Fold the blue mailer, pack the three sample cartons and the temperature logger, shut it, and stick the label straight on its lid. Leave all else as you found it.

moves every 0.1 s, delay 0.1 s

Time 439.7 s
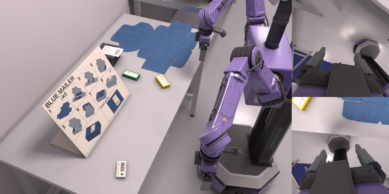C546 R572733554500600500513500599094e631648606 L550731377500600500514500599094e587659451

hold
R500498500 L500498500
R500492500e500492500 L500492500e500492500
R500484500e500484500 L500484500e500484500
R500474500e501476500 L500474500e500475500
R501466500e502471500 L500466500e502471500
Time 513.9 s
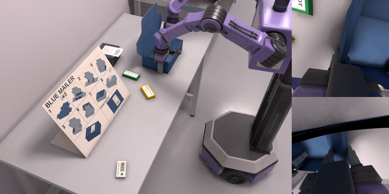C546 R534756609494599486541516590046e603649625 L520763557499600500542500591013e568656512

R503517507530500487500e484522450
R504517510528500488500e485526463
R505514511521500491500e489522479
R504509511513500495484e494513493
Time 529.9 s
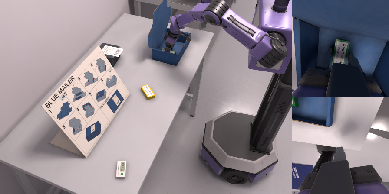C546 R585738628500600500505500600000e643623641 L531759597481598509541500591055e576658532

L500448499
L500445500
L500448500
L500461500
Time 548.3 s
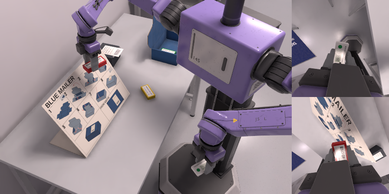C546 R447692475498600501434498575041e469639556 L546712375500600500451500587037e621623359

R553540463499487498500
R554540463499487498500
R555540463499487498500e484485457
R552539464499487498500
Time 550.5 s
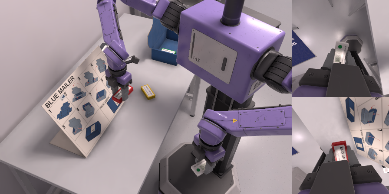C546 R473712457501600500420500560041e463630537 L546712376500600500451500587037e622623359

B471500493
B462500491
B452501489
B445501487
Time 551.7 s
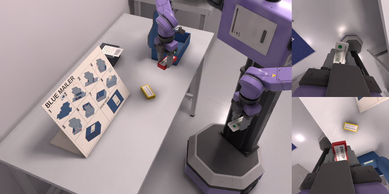C546 R526712514500600500427500568041e525630594 L590712425500600500461500592037e663623400

B437501486
B443501488
B450501489
B458500492
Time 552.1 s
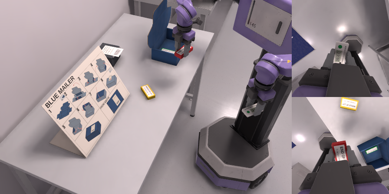C546 R546712532500600500429500571041e547630611 L606711440500600500464500593037e678623412

B468500494
B478500495
B489500496
B496500496
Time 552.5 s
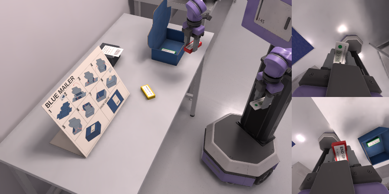C546 R554711539500600500430500572041e556630618 L613711446500600500465500594037e684623417

B500500490
B501500479
B501500468
L500499502 B500500458
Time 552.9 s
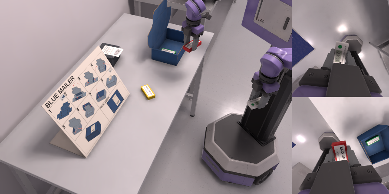C546 R553712544500600500434500575041e560630623 L608712448500600500470500595037e678623417

R500500502 B499500448
R500500502 B500500440
B500500433
L499500501 B500500427
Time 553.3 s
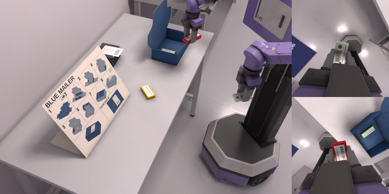C546 R555712562500600500447500585041e574630640 L593712459500600500486500599037e657623416

B500500421
B500500417
B500500414
B500500413
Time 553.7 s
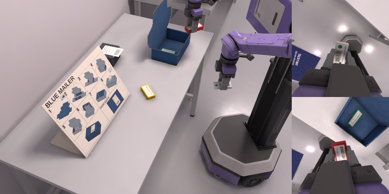C546 R562712587500600500467500595041e598630658 L576712478500600500509500600037e628623422

B500500413
B500500415
B500500418
B500500423
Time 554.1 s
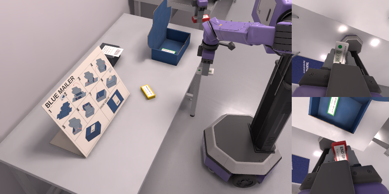C546 R575712611500600499491501600041e627630671 L562712501500600500532500595037e600623434

B500500428
B500500435
B500500443
L500500499 B500500452
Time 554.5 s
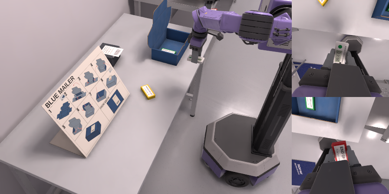C546 R589712626500600499510501600041e652630676 L556712522500600500549500587037e581623449

B500500461
L500500498 B500500472
B500500483
R499500498
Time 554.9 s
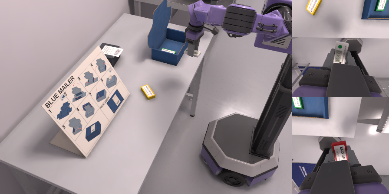C546 R596712633500600499518501598041e663630676 L555712531500600500556500583037e573623456

L500500498
hold
hold
hold
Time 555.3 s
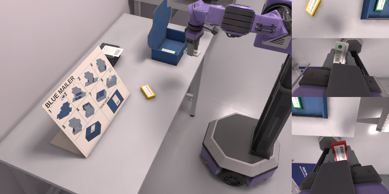C546 R596712632500600500518500598041e663630676 L554712531500600500557500582037e573623456

hold
hold
R500504500e500504500 L500504500e500504500
R500511500e500511500 L500511500e500511500
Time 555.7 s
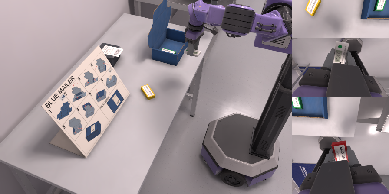C546 R596712632500600500518500598041e663630676 L555712531500600500557500582037e573623456

R500521500e500520500 L500521500e500520500
R500529500e499527500 L500529500e499527501
R500535500e498531500 L500535500e498531501
R500534500e498531500 L500535500e499531501
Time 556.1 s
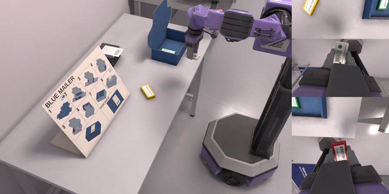C546 R596718632500600500518500598041e662634676 L555718531500600500557500582037e572628456

R500534500e499531500 L500534500e499531501
R500531500e500531500 L500531500e500531500
R500531500e500531500 L500530500e500531500
R500530500e500531500 L500530500e500531499
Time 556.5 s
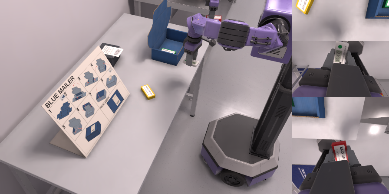C546 R596729632500600500518500598041e662646676 L555729531500600500557500582037e572639456

R500530500e500530500 L500530500e500530500
R500529500e501530500 L500529500e500530500
R500526500e502529500 L500526500e501529499
R501520500e503526500 L500520500e503526498
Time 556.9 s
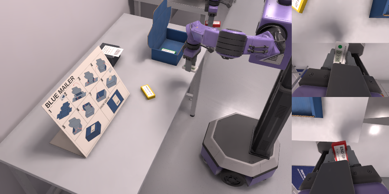C546 R596738632500600500518500598041e662655676 L555738531500600500557500582037e572648456

L500512500
hold
hold
hold
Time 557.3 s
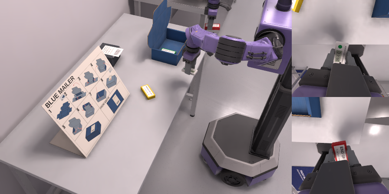C546 R596741632500600500518500598041e663659676 L555741531500600500557500582037e573653456

R500501500 L499500503
L494494518500498500500
L487487537500497501500
L482482553501496502500e483482551
L479479563501495502500e483483557
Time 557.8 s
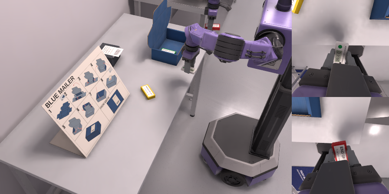C546 R596741632500600500518500598041e663659676 L552739536500600500555500583037e570649464

L479479566502495502500e485488558
L478480566502495502500e487491560
L478485567502495502500e489496561
L477492568502495502500e490502563
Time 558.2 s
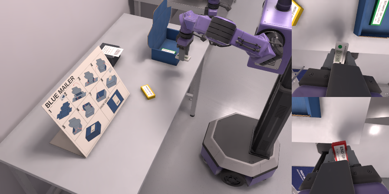C546 R596741632500600500518500598041e663659676 L546733555498600500551501586037e565645482

L477501568502495502500e490509564
L477508568502495502500e492515565
L477514567502495503500e494521565
L478518566502495503500e497526564
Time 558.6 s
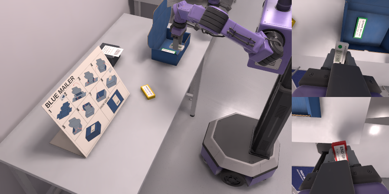C546 R596741633500600500518500598041e663660676 L539733575497600501546501589037e563649502

L480527560502496503500e498533560
L483538552502496502500
L488551536
L492559521
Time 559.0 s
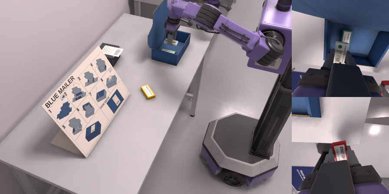C546 R596741633500600500518500598041e663660676 L534740592495600502543501590037e562656516

L496553508
L498541502
L499524499
hold
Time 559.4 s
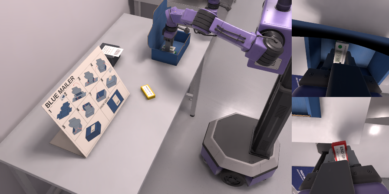C546 R596741632500600500518500598041e663660676 L532756597494600503541500591037e562667524

hold
hold
hold
R480492493500502501500 L500502499500500500514
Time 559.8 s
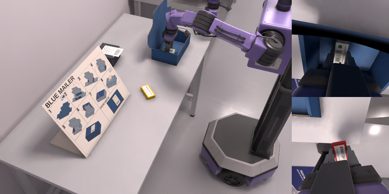C546 R596741632500600500518500598041e663660676 L532758597494600503541500591037e562667524

R460484486501505501500 L500498500e498502498
R441476480501507502500 L499478500e499492494
R433474476501508502500 L498455498500500500519
R430477474501508503500e443484467 L496437491500502500500
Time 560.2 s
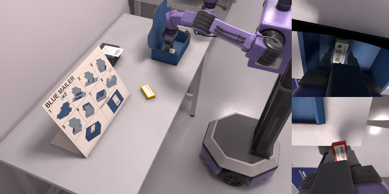C546 R588738630500600500522500598041e654655673 L532757597493600503541500591051e562667524

R430483474500509503500e443491465 L494429482501504500500
R429493474500509504500e442499463 L490433470501508500500
R428504474500509504500e442507461 L485439457502511500500
R428514474501508504500e443515459 L481446448502513501500
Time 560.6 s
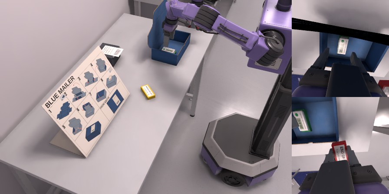C546 R565732622497600501532499595041e632651659 L530736592493600504546499589070e562654512

R431523475501508503500e446522458 L479449443502514501500
R442536479501507503500e453529463 L479450442502514501500
R456550484500505503500e461534470 L479451441501515501500
R473563491e471539481 L479454440501515501500
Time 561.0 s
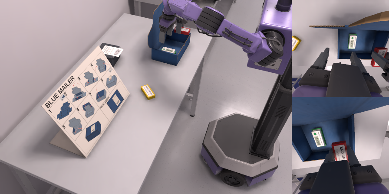C546 R545740615496600503539499592041e617659648 L524721575492599508557498582070e562649494

R485569496e479539488 L478461438501515501500
R494560499e486533493 L477482436502514501500
R498544500e491524496 L477506436502514502500
R500526501 L478528438502514502500
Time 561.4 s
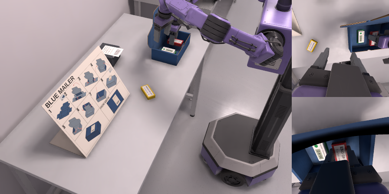C546 R539758613494600502541500591041e611669644 L517710557492599511569497572070e564650477

L479543441501514502500
L481550444501514502500e503535458
L481554446501514502500
L481554447502514503500
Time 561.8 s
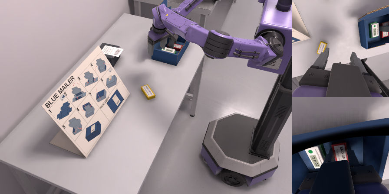C546 R539763613494600503541500591041e611671644 L510722539492599514579498561070e565659464

L481554446502514503500
L481554446502514503500
L482552449502513503500
L487539461501509503500
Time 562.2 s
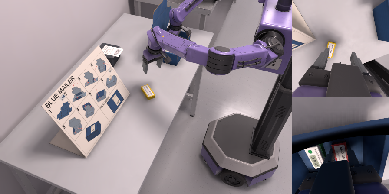C546 R539763613494600503541500591041e611671644 L504738524492598517587498549070e567669454

hold
hold
L499503497
hold
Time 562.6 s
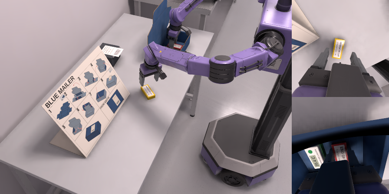C546 R539763613494600503541500591041e611671644 L502746516491598519590500543070e568672452

hold
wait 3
R501501500
hold
hold
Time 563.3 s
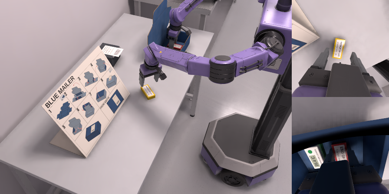C546 R539763613494600503541500591041e611671644 L502746516491598519590500543070e568672452

hold
R501501500500501500514 L499513499500501500500
R501497500 L499526498e496512502
R500478500 L499538497
R500455501500500500500 L498542496500500500492
